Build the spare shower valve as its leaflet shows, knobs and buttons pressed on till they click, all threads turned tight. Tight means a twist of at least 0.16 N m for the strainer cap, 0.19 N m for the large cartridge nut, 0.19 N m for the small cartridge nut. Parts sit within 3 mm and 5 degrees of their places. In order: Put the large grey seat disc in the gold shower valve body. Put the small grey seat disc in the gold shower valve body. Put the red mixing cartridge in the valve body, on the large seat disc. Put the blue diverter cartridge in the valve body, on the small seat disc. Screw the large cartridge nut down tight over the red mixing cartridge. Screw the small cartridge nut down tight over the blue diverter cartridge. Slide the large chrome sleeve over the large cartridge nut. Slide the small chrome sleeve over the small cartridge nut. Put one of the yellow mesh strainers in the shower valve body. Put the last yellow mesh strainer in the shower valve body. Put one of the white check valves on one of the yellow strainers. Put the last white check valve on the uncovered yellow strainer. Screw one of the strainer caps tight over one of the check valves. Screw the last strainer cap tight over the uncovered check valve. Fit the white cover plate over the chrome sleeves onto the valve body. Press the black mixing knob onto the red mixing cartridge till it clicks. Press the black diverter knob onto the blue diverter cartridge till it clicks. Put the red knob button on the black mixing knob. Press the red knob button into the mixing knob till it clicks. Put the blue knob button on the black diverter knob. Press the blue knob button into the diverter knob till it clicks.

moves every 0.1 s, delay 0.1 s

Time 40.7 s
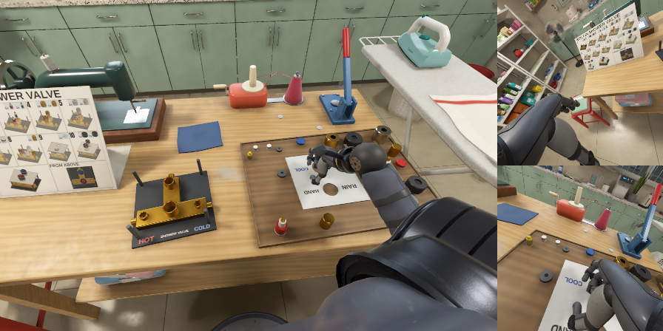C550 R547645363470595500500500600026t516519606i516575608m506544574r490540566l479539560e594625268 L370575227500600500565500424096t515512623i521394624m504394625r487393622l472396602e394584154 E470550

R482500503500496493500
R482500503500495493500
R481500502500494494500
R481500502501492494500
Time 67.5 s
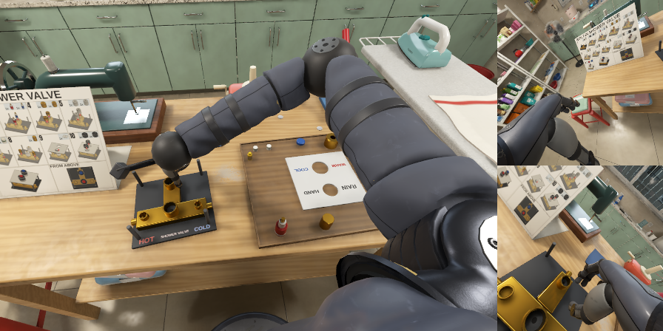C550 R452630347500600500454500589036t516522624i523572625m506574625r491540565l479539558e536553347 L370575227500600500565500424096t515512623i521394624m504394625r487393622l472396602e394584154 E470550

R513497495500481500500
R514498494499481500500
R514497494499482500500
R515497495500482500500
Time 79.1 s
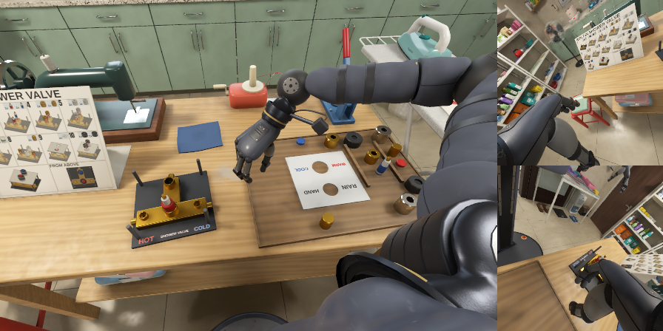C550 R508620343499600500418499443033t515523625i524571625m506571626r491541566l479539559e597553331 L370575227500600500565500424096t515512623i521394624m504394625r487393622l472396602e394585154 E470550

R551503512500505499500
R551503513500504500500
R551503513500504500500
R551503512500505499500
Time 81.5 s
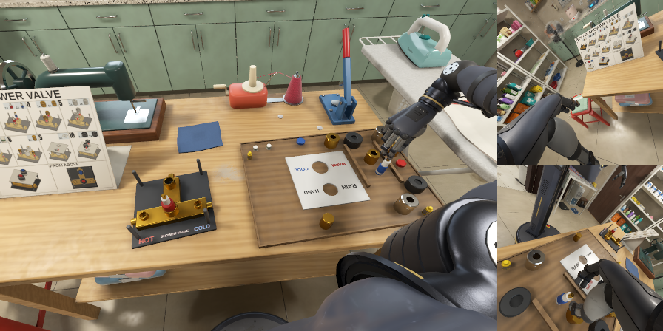C550 R606626367500600500411500454033t515523625i524571625m506571626r491541566l479539559e618559307 L370575227500600500565500424096t515512623i521394624m504394625r487393622l472396602e394585154 E470550

R499526500
R500524500
R500519500
R500514500
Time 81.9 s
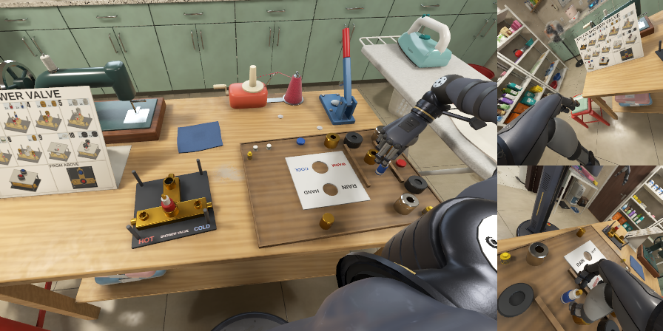C550 R606636367500600500411500454033t515523625i524571625m506571626r491541566l479539559e616559310 L370575227500600500565500424096t515512623i521394624m504394625r487393622l472396602e394585154 E470550

R500510500
R500508500
hold
hold
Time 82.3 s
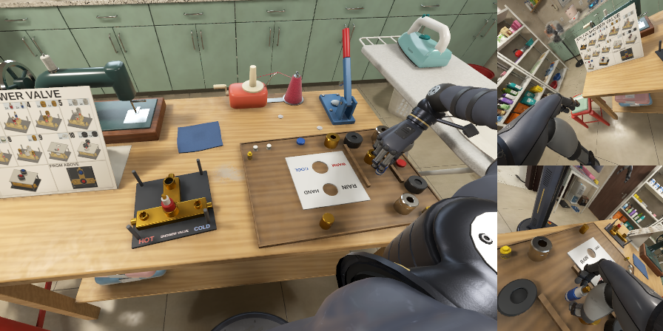C550 R606641367500600500411500454033t515523625i524571625m506571626r491541566l479539559e615560313 L370575227500600500565500424096t515512623i521394624m504394625r487393622l472396602e394585154 E470550

hold
R500501500t500506500i500496501m500494500
hold
Rt500506499i500495500m500494499
Rt500506500i500493500m500494500
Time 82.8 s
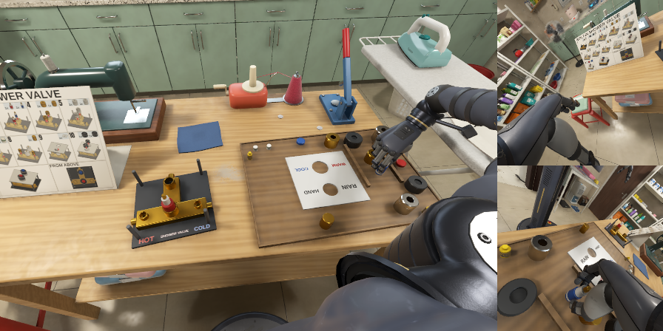C550 R606641367500600500411500454028t515526625i524569626m506568626r491541566l479539559e615560313 L370575227500600500565500424096t515512623i521394624m504394625r487393622l472396602e394585154 E470550

Ri500494500m500494500
Rt500499500i500494500m500499500
Rt500502499i500497499m500498499
Rt501510497i499496498m500496498r499500499
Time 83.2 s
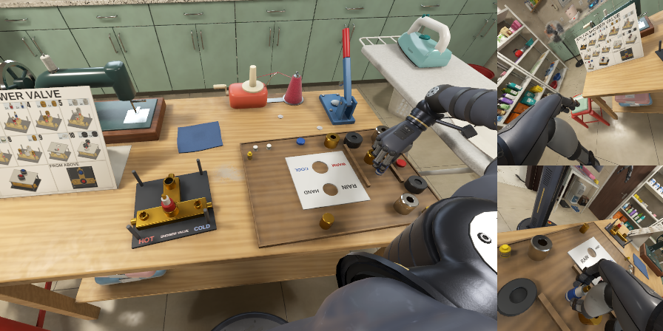C550 R606641367500600500411500454018t515529625i524562626m506562626r491541566l479539559e615560313 L370575227500600500565500424096t515512623i521394624m504394625r487393622l472396602e394585154 E470550

Rt501516496i499495498m500493498r499500497l500500497
Rt501516496
Rt501514496i499494498m499493497r500500497
Ri498493498r500500497l501500498
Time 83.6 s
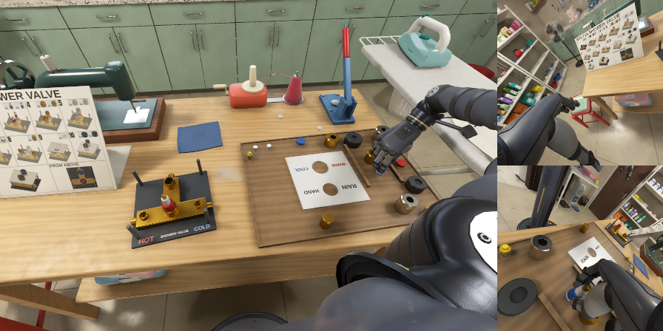C550 R606641367500600500411500454016t515531624i524562625m507561626r490540564l479540557e615560313 L370575227500600500565500424096t515512623i521394624m504394625r487393622l472396602e394585154 E470550

R500499500l501501498
R499494500i499493498r500500497l501501498
R496487499l500500498
R480482498r500501497l500500498
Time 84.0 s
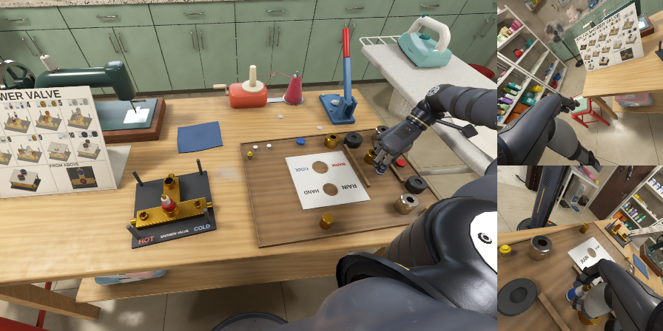C550 R606640367500600500411500454015t515531624i524562626m506561625r490540560l479540555e615560312 L370575227500600500565500424096t515512623i521394624m504394625r487393622l472396602e394585154 E470550

R463481496
R452485495r500501498l500501498
R448491495
R446494495
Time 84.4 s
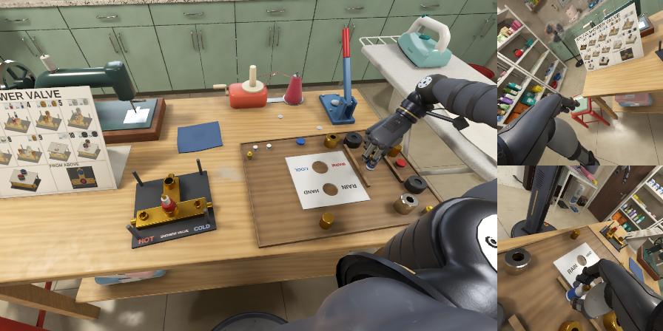C550 R592633365501600500411501454015t515531624i524562625m506561625r490541558l479541552e618559308 L370575227500600500565500424096t515512623i521394624m504394625r487393622l472396602e394585154 E470550

R446495494t501515496i498492498r500501499l500501499
R446494494t501516495i498491497m500492497
R446494495t501518494i498490497m500491496r500501499
R447494495
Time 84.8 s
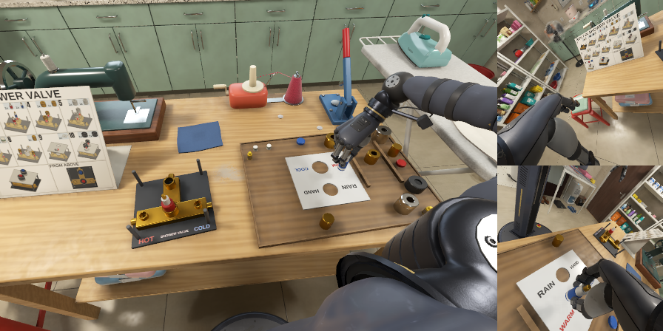C550 R568631363501600500411501454015t515531624i524562626m506561625r490542556l478542551e617559310 L370575227500600500565500424096t515512623i521394624m504394625r487393622l472396602e394585154 E470550

R447494495
R447494494
R446494494t501515495i499492497m500493497r499501500e483495521 Le500501500
R447495495t501517495i498491497m500492497e480493523
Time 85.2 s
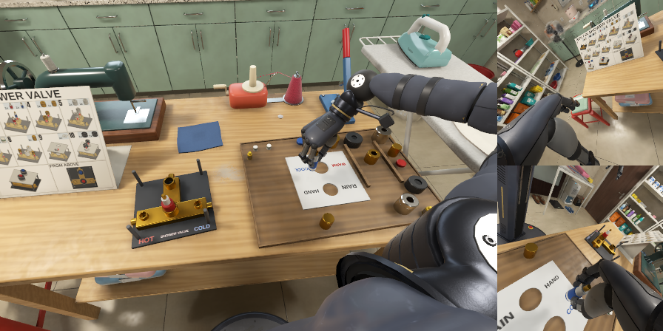C550 R545628361501600500411501454015t515532624i524562626m506561625r490542556l478542551e612558317 L370575227500600500565500424096t515512623i521394624m504394625r487393622l472396602e394585154 E470550

R447494496t501518494e477494524
R447495494e475496524
R446494494e472495524
R446494495e469496524
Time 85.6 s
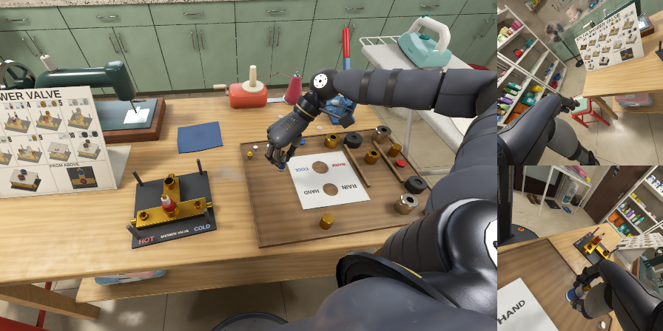C550 R522626358501600500411501454015t515532624i524562625m506561626r489543556l478542551e601556328 L370575227500600500565500424096t515512623i521394624m504394625r487393622l472396602e394585154 E470550

R447494495e466494523
R447494495t501515496m500493497
R447493495t501517495m500492497
R447494494t501515495i499492497m500493497
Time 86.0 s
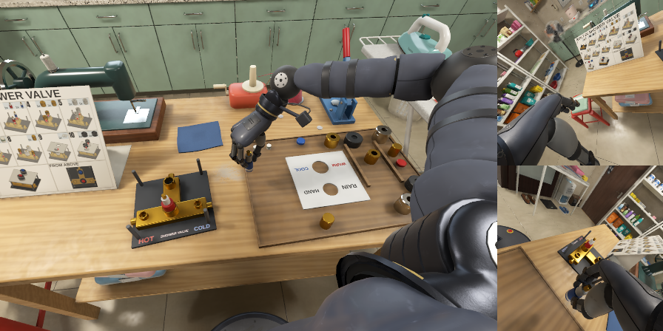C550 R498623356501600500411501454015t515531624i523562625m506561626r489543556l478542551e586553338 L370575227500600500565500424096t515512623i521394624m504394625r487393622l472396602e394585154 E470550

R447495494t501517494i499491497m500492496e457494516
R446497495t501518494e454496514
R446500495e453498511
R447505494e452502508
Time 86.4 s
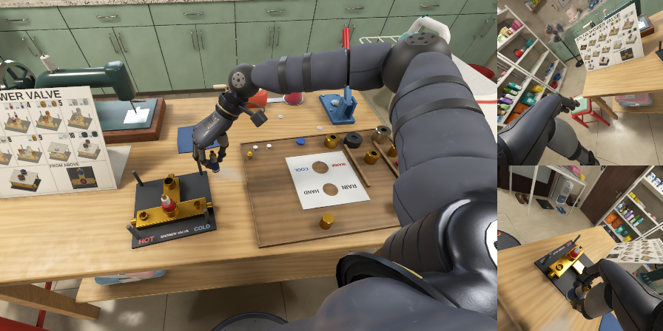C550 R474622354500600500411500454015t515531624i524562625m507561625r489543556l478542551e567552346 L370575227500600500565500424096t515512623i521394624m504394625r487393622l472396602e394585154 E470550

R449507495e453506505
R454509495e456507502
R460509496e460508500
R470507497e472505498
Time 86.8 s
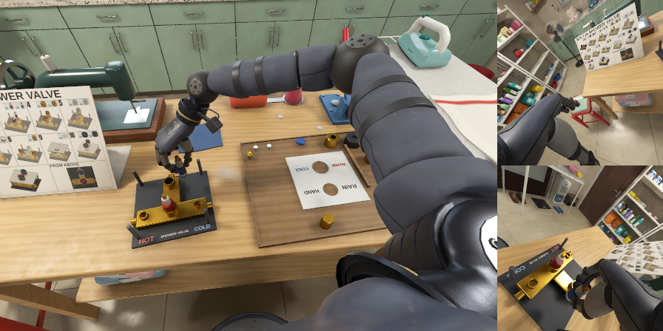C550 R452624351501600500411500454015t515532624i524562625m507561625r489543556l478542551e546553348 L370575227500600500565500424096t515512623i521394624m504394625r487393622l472396602e394585154 E470550

R480505498
R491502500t501515495m499493497
R498500500t501513497i498493498m499494498
hold
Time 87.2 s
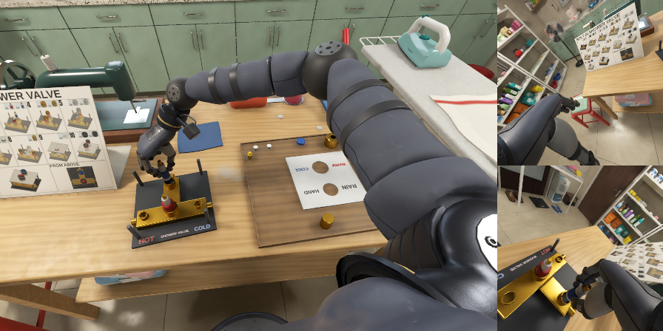C550 R443627351500600500411500454015t515531624i524562625m506561625r489543556l478542551e536556347 L370575227500600500565500424096t515512623i521394624m504394625r487393622l472396602e394585154 E470550

Rm500494498
Rt501513496
hold
hold
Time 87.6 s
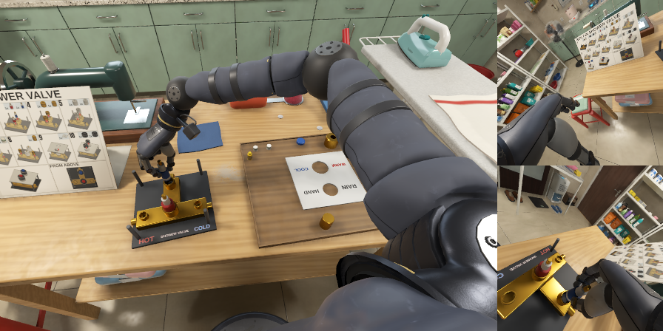C550 R443627351500600500411500454015t515531625i524562626m506561626r489543556l478542551e536556347 L370575227500600500565500424096t515512623i521394624m504394625r487393622l472396602e394585154 E470550

R501504500
R502509500
R501514501
R500515501
